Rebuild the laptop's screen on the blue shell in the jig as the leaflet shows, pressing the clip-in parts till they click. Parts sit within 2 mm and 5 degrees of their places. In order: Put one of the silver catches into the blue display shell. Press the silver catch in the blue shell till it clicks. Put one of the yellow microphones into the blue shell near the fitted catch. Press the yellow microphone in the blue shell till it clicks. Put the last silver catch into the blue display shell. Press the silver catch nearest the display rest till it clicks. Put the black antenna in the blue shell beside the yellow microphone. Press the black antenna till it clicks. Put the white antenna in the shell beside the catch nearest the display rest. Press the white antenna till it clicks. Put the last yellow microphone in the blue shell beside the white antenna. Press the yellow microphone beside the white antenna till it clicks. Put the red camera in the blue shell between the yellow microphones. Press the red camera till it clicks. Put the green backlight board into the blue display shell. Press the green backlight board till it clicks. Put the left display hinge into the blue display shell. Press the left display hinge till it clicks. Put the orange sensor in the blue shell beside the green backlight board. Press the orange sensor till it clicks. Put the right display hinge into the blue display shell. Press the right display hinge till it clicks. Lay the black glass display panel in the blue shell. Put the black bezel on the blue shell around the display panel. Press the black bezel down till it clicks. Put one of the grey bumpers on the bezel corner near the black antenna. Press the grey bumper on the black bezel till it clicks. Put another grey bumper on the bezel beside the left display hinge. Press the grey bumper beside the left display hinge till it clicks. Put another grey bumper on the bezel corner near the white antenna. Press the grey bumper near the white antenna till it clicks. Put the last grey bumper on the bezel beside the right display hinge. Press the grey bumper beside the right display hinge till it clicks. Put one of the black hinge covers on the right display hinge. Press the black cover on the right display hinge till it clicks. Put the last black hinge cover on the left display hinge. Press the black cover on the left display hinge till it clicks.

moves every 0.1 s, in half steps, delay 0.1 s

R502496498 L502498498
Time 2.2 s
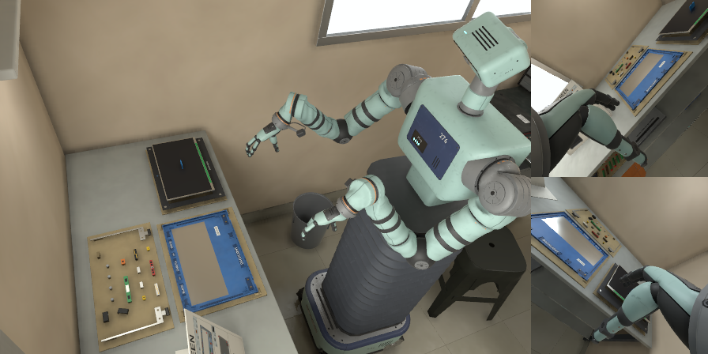C547 R520735497500600500404500472080t513490603i518589604m503590605e593735532 L561737418500600500596500528081t513510603i518411604m503411605e637740406

Lm500501500
Li498500500m500516499
Li497500500m500537488
Li496500500m501546468
Li497500500m502535463
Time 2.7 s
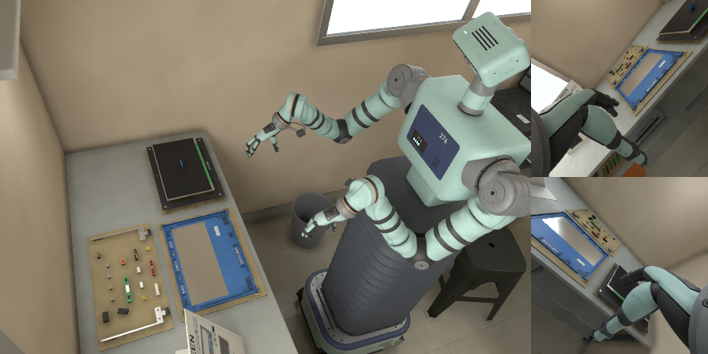C547 R519735497500600500404500472080t513490603i518589604m503590605e593735532 L561737418500600500596500529073t513510603i516411604m503439599e637740406

Lm501515474
hold
Lm500501494
hold
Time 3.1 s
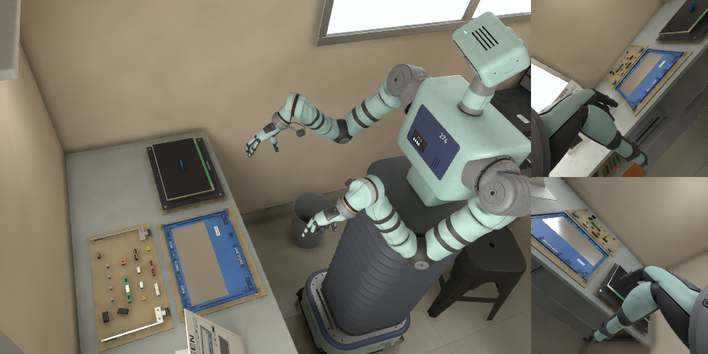C547 R519735497500600500404500472080t513490603i518589604m503590605e593735532 L561737418500600500596500529061t513511603i513411604m505463565e637740406

L504494500t500494501i500505501
L504492500t500491500i499510498e494498494
L502492500t500488495i500513493e495498490
Lt500487488i500513486
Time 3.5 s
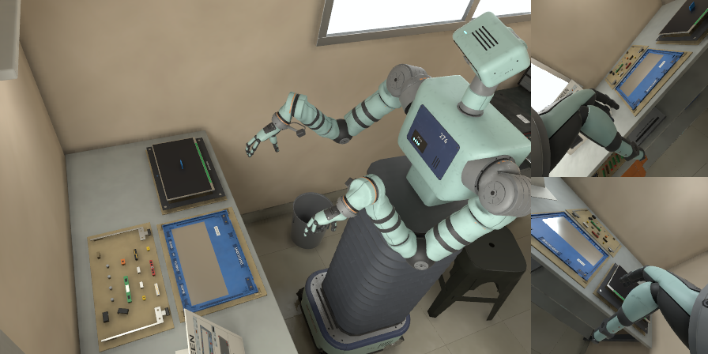C547 R520735497500600500404500472080t513490603i518589604m503590605e593735532 L561736418500600500596500529049t513503604i513420604m505464563e636740406

Lt500489487i500511489
Lt500489491i500510494
Lt501489496i501510499
Lt501490499i502512500
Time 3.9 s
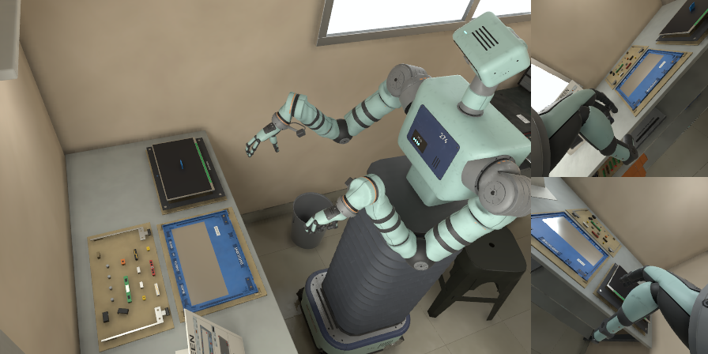C547 R519735497500600500404500472080t513490603i518589604m503590605e593735532 L561736418500600500596500529026t513488591i513435592m505464563e636740405

Lt501489500i501510500
L504496498i501505500
Li500503500
L504496498t500500499
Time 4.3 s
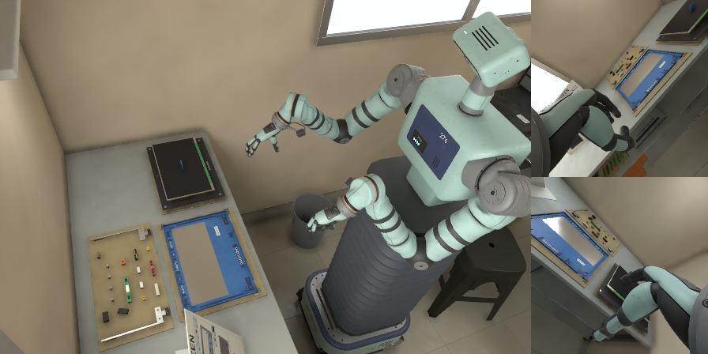C547 R519735497500600500404500472080t513490603i518589604m503590605e593735532 L561736418500600500596500529008t514476591i515446592m505464563e636740405

Lt500499497i501510496m500500498
Lt500502500i500501500m500499500
Lt500499499i500502499m500499500
Lt502488496i502508496m500500499 B502501495
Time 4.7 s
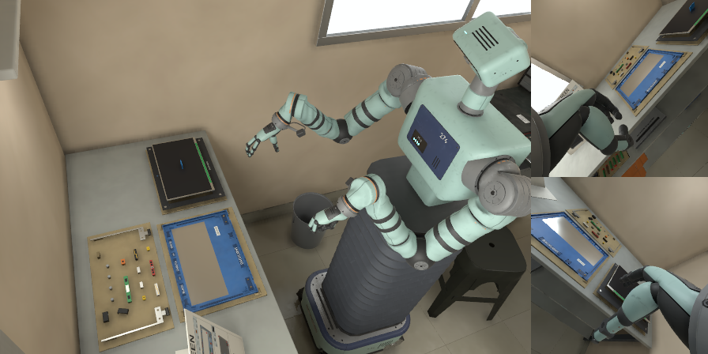C547 R520735497500600500404500472080t513490603i518589604m503590605e593735532 L561736418500600500596500529007t514476590i515450591m505464562e636740405

Lt501498501i500498501m500500501 B504502487
Lt500501502m500500501 B507504479
Lm500500501 B510505472
B513507464
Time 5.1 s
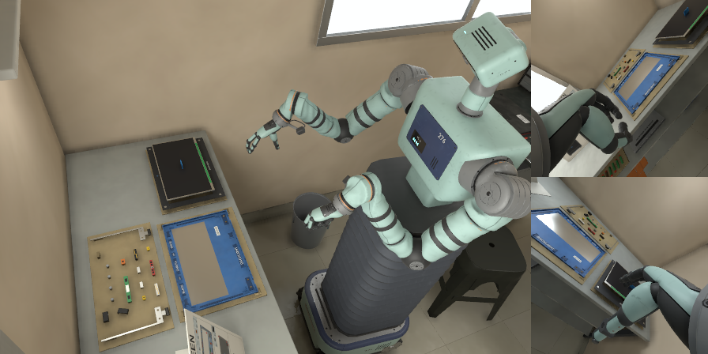C547 R520735502500600500403500476080t513490603i518589604m503590605e594735532 L558736420500600500597500524004t515472590i516449591m505463563e633740404

R500498498 B516508456
B518509449
B521509443
B523510437
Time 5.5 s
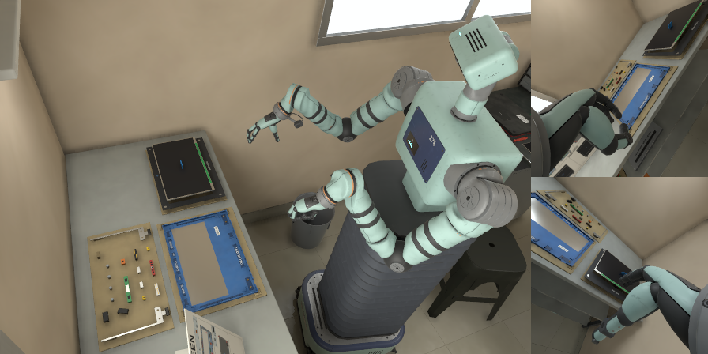C547 R520735517500600500400500492080t513490603i518589604m503590605e599735535 L544736430500600500600500508006t515474591i515448592m505463563e615740402

B524511432
B525512428
B527513425
B528513422
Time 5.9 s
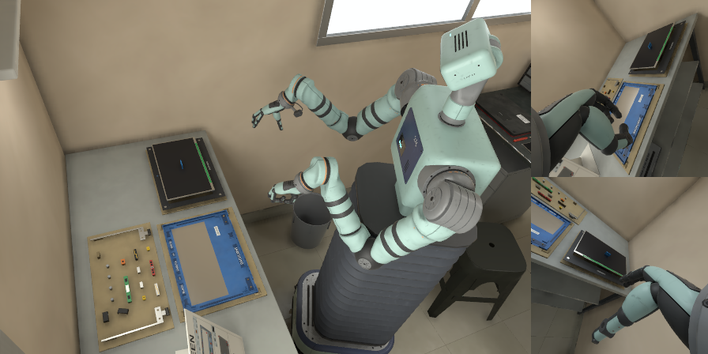C547 R524735534500600500401500512080t513490603i518589604m503590605e605735536 L532736444500600500599500489006t515474591i515448592m505463563e598740403

B529513420
B530513419
B530513419
B529513419
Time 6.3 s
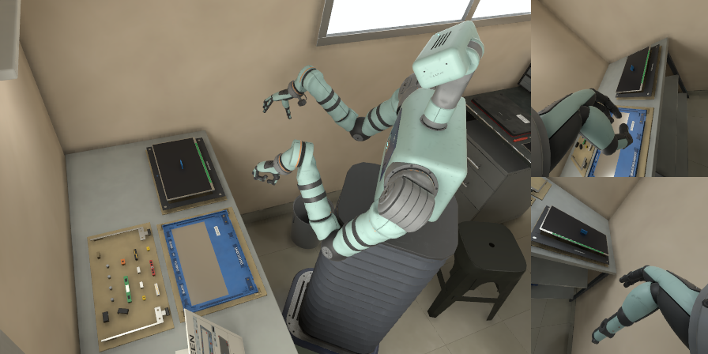C547 R536735556500600500408500538080t513490603i518589604m503590605e615735537 L518736468500600500592500462006t515474591i515448592m505463563e568740412

B528513421
B528513423
B527512427
B525511430
